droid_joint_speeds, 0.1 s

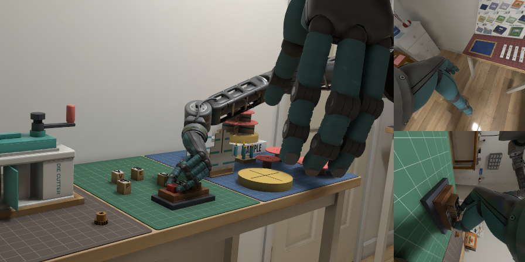R joints 79 69 -100 101 -31 45 26, 518 -205 42, 61 50 -61, -64 77 0, 13, tips 17 25 125, 16 62 126, 6 45 62, -10 44 56. L joints 4 117 12 115 95 -93 121, 443 455 310, 23 -22 -95, -2 -97 22, 96, tips 15 12 123, 21 -106 124, 4 -106 125, -13 -107 122. Torso joints 334. Base. Camera 529 813 362, -5 -98 -18, -100 3 7

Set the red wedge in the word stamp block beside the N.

[0.09, 0.00, -0.06, 0.05, -0.11, -0.01, 0.17, 1.00, -0.020, -0.120, 0.030, -0.010, 0.100, 0.040, 0.000, 0.000, 0.000, 0.000, 0.000, 0.000, 0.00, 0.00, 0.00, 0.00, 0.00, 0.00, 0.00, 0.00, 0.000, 0.000, 0.000, 0.000, 0.000, 0.000, 0.000, 0.000, 0.000, 0.000, 0.000, 0.000, 0.000, 0.000, 0.000, 0.00]
